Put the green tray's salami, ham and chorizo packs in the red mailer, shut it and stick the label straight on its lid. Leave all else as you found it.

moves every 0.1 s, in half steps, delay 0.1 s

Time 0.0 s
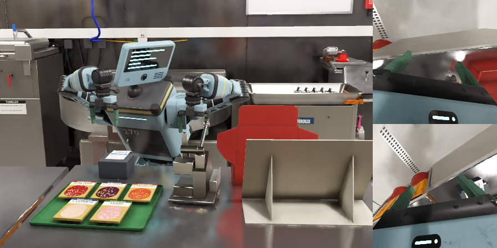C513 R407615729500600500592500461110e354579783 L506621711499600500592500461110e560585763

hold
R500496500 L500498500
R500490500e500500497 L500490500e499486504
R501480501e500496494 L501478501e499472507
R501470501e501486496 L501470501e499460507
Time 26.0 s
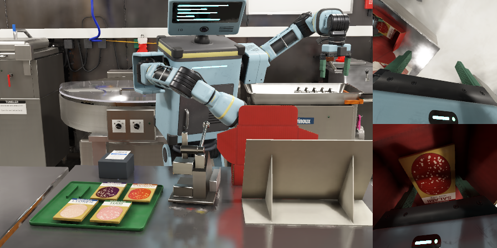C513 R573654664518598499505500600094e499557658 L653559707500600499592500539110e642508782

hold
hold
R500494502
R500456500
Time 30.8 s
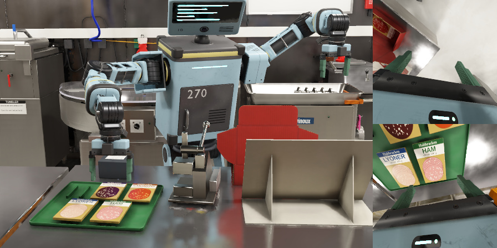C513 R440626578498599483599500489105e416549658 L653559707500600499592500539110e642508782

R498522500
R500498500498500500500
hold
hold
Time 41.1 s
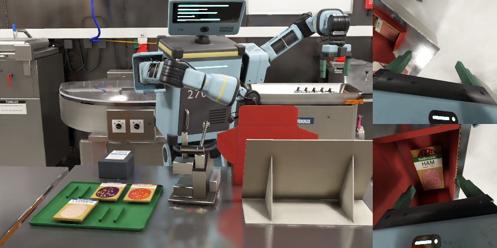C513 R565627670518598501492500600105e484546652 L654559707500600499592500539110e642508782

R393494542500470502500
R392496534500470502500e415480486
R391498527502470500500e411482489
R391498523502470500500
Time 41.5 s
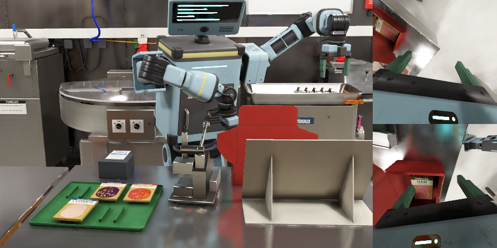C513 R545625677517598504473501596105e471543649 L653559707500600499592500539110e642508782

R385502521500468502500
R388498513500468502500
R387500503500468502500e388496515
R390500491500470500500e381496524
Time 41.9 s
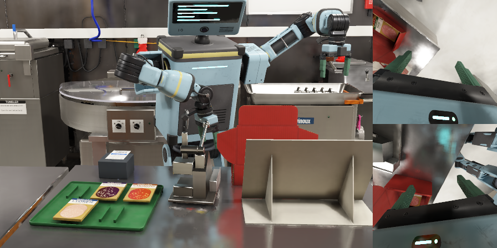C513 R518625680515598509449500586105e443541649 L653559707500600499592500539110e642508782

R392500477500470500500
R393502465502470502500
R398500456500470502500
R398502452500470502500e387536563
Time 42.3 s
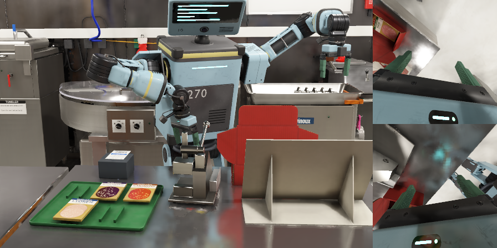C513 R498625675514598512433500574105e422542656 L653559707500600499592500539110e642508782

R399502448500470502500e393538570
R399502444500470502500e409536571
R408504437498468502500e434530560
R419508424498466502500
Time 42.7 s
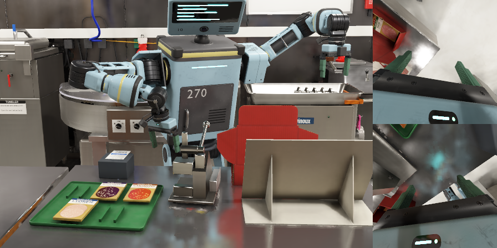C513 R476625664511598515418500557105e399550670 L653559707500600499592500539110e642508782

R435510409500468502500
R452512397500468502500
R466514392498468500500
R477516391498468500500
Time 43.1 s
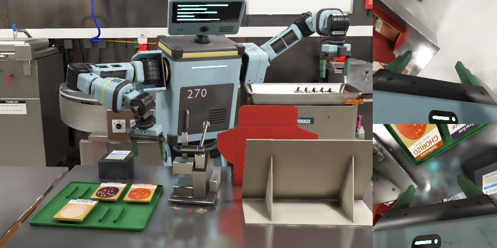C513 R463628642506598517405500533105e397552673 L653559707500600499592500539110e642508782

R481516390498470502500e551490453
R483516388498470502500e557494449
R487510412498476500500e546498462
R494506457
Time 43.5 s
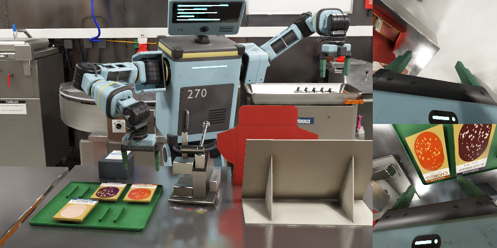C513 R459631620503598518401500512105e407552664 L654559707500600500592500539110e642508782

hold
hold
hold
hold
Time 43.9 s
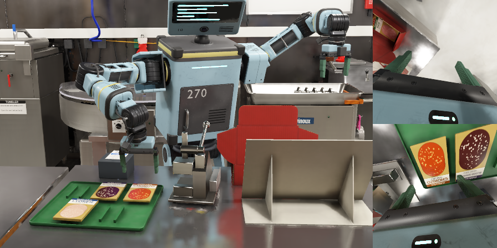C513 R459631619503598518401501511105e408551663 L653559707500600499592500539110e642508782

R496538496486500503500
R495576493472500503500
R494584497476498504500
R498570498484498500500
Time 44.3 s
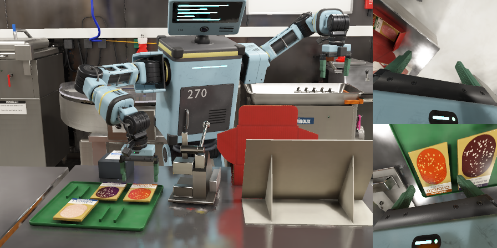C513 R458643618500600504401500511105e407555664 L653559707500600499592500539110e642508782

R500558498e511514491
R500544500
R500522500
hold
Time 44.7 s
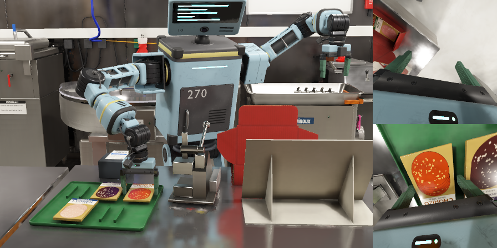C513 R458652618501600501401501510105e408558662 L654559707500600499592500539110e642508782

R500500500
hold
R500500500500500502481
hold
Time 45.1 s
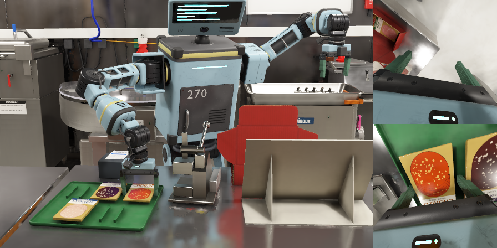C513 R458652618501600501401501511105e409558662 L653559707500600499592500539110e642508782

hold
R500500500
R500494500
R502462504500504500500
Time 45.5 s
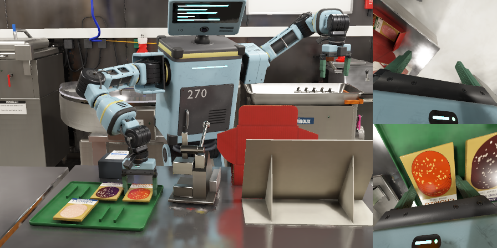C513 R458652618500600501401500510094e409558662 L653559707500600499592500539110e642508782

R503424510500508500500
R506404525500516500500
R508406543500524500500
R512426565500528500500e464480535
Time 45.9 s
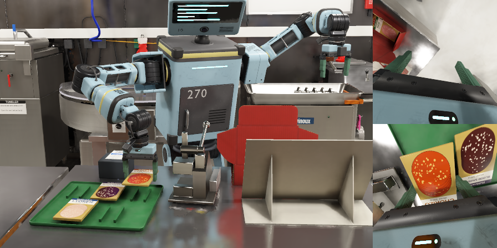C513 R459634623500600500402500522094e402553668 L653559707500600499592500539110e642508782

R516446584502530500500e464486535
R518468598502530500500e469498531
R520488606502528500500e473506527
R530490603502528498500
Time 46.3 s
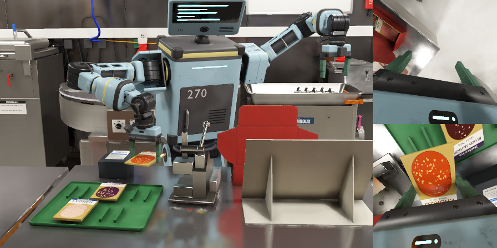C513 R463626643500600500409500542094e395552675 L653559707500600500592500539110e642508782

R542492601502530498500
R557498592502530500500
R575498580502530500500
R586498565502530500500e581478430
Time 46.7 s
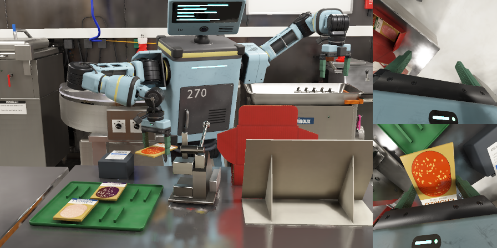C513 R474625662500600500421500561094e400551670 L653559707500600499592500539110e642508782

R593498555502528500500e600476423
R596498550502528500500e612482429
R600498548502528498500e621488438
R602500544500528498500e626492446
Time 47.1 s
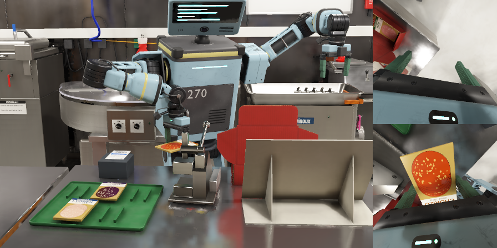C513 R492625672500600500434500575094e417547658 L653559707500600499592500539110e642508782

R601502540500528498500e627498458
R603500532500528500500e626500470
R605498518500528500500e618502484
R608500505502528498500e609506493
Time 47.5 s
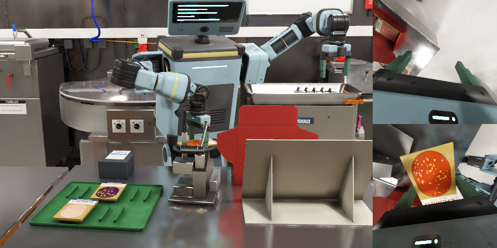C513 R517625680499600500453500588094e451546648 L653559707500600499592500539110e641508782

R607504493502528498500e599510498
R606502484500528498500e592510503
R609500479498528500500e589510511
R605502478500528500500e587512517
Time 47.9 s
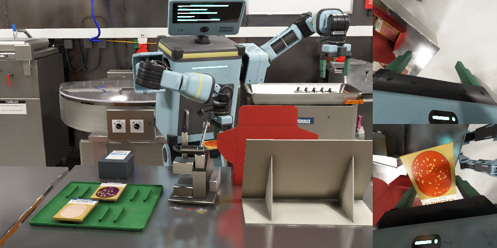C513 R540626677500600501472499596094e472549648 L653559707500600499592500539110e642508782

R605502476500528498500e584512520
R603508472500528498500e580518522
R604508464498528500500e580520528
R602508460498526500500e581520534
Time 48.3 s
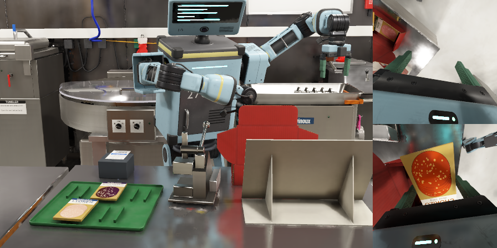C513 R563627672500600501494499600094e490552653 L653559707500600499592500539110e642508782

R592508461498524498500e573520537
R557504475498516498500
R519502490
R498502496
